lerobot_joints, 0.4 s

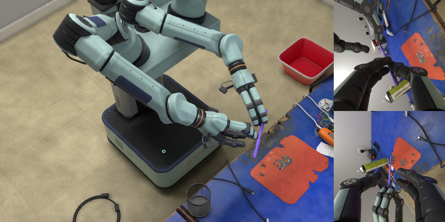R joints 36 33 35 107 30 19 96, 707 -180 223, 55 60 -58, -60 -20 -77, 37, tips 0 -30 177, 15 29 178, -15 29 178. L joints -83 93 -82 120 135 62 -125, 682 -86 208, 84 -34 -42, -28 39 -88, 0, tips 0 8 176, 15 -3 176, -15 -11 179. Torso joints 468. Camera 1205 -855 1419, -50 37 -78, 67 74 -7
{"right_j1.pos": 36.4, "right_j2.pos": 32.9, "right_j3.pos": 34.6, "right_j4.pos": 107.0, "right_j5.pos": 30.2, "right_j6.pos": 19.3, "right_j7.pos": 96.5, "right_grip.pos": 24, "right_thumb_x.pos": 0.0, "right_thumb_y.pos": -30.2, "right_thumb_z.pos": 176.7, "right_index_x.pos": 15.2, "right_index_y.pos": 28.9, "right_index_z.pos": 178.1, "right_middle_x.pos": -15.2, "right_middle_y.pos": 28.9, "right_middle_z.pos": 178.1, "left_j1.pos": -83.0, "left_j2.pos": 92.8, "left_j3.pos": -81.8, "left_j4.pos": 120.4, "left_j5.pos": 135.3, "left_j6.pos": 61.7, "left_j7.pos": -125.3, "left_grip.pos": 0, "left_thumb_x.pos": 0.0, "left_thumb_y.pos": 8.4, "left_thumb_z.pos": 175.5, "left_index_x.pos": 15.2, "left_index_y.pos": -2.8, "left_index_z.pos": 176.4, "left_middle_x.pos": -15.2, "left_middle_y.pos": -11.4, "left_middle_z.pos": 179.0, "t1.pos": 467.8}

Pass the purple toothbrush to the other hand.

{"right_j1.pos": 34.0, "right_j2.pos": 36.3, "right_j3.pos": 33.8, "right_j4.pos": 105.5, "right_j5.pos": 31.3, "right_j6.pos": 16.2, "right_j7.pos": 97.3, "right_grip.pos": 16, "right_thumb_x.pos": 0.0, "right_thumb_y.pos": -22.6, "right_thumb_z.pos": 175.7, "right_index_x.pos": 15.2, "right_index_y.pos": 22.4, "right_index_z.pos": 177.1, "right_middle_x.pos": -15.2, "right_middle_y.pos": 22.4, "right_middle_z.pos": 177.1, "left_j1.pos": -83.0, "left_j2.pos": 92.9, "left_j3.pos": -81.8, "left_j4.pos": 120.4, "left_j5.pos": 135.3, "left_j6.pos": 61.8, "left_j7.pos": -125.3, "left_grip.pos": 0, "left_thumb_x.pos": 0.0, "left_thumb_y.pos": -3.3, "left_thumb_z.pos": 169.8, "left_index_x.pos": 15.2, "left_index_y.pos": 3.1, "left_index_z.pos": 173.6, "left_middle_x.pos": -15.2, "left_middle_y.pos": 2.6, "left_middle_z.pos": 173.0, "t1.pos": 467.8}
